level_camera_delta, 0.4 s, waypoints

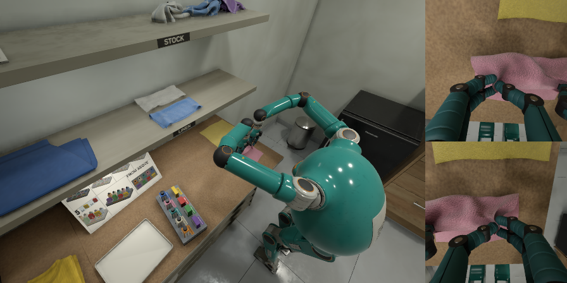R 295 869 878, -2 100 1, 69 0 72, 0, tips 0 -5 143, 12 7 145, -12 7 145. L 209 869 788, -2 100 1, 69 0 72, 0, tips 0 6 143, 12 -7 145, -12 -6 145. Base. Camera 949, 3 70 71, 100 -5 0

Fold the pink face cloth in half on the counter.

R526519478498500498500t500514493i500487494m500488495 L525518476498500498500t500486493i500513494m500512495 B500500500
